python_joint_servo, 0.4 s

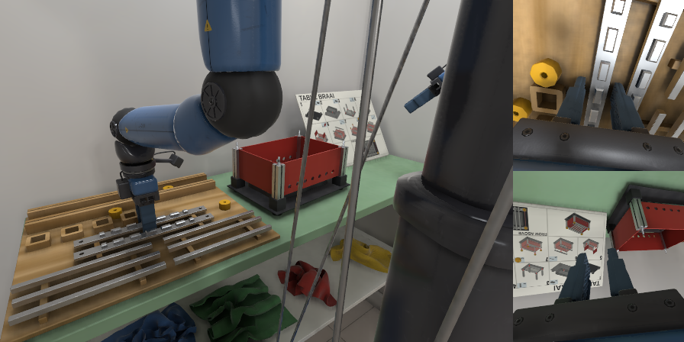R joints 47 2 109 48 -108 -78, 432 -361 252, 47 53 -70, -75 66 0, 26. L joints 36 -10 92 0 -82 75, 313 384 24, 0 0 -100, -93 -36 0, 36. Torso joints 845. Base. Camera -283 260 362, 91 -20 -35, -22 -98 0
right.servo_j([0.820, 0.041, 1.901, 0.842, -1.893, -1.361])
right.gripper.move(0.026)
left.servo_j([0.625, -0.168, 1.610, 0.000, -1.438, 1.316])
left.gripper.move(0.036)
torso.move(0.845)
base.move(0.000, 0.000, 0.000)

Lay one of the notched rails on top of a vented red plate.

left.servo_j([0.624, -0.167, 1.609, 0.000, -1.438, 1.316])
left.gripper.move(0.000)
